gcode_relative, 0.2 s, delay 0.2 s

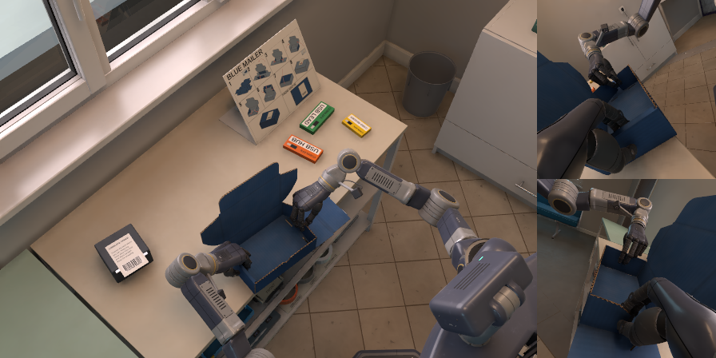R 552 -95 45, -12 36 -92, 38 88 30, 0, tips 15 41 124, 24 54 126, 6 55 125, -10 43 57, -21 42 52. L 586 135 47, -5 -22 -97, 12 97 -22, 8, tips 15 -35 123, 23 -58 125, 6 -58 124, -10 -44 56, -22 -42 51. Base. Camera 85 558 1458, 38 -41 -83, -72 -69 1

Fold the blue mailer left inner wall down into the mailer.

T1 G91 G1 X0.4 Y0.0 Z-0.3
T2 G91 G1 X0.5 Y0.4 Z8.6 A0.0 B0.0 C0.0 S18.7
T2 M100 (thumb) 0.0 8.2 0.2
T2 M100 (index) 0.0 -7.9 1.1
T2 M100 (middle) -0.3 -7.6 0.1
T2 M100 (ring) 0.1 1.1 1.3
T2 M100 (little) -0.5 0.6 1.5
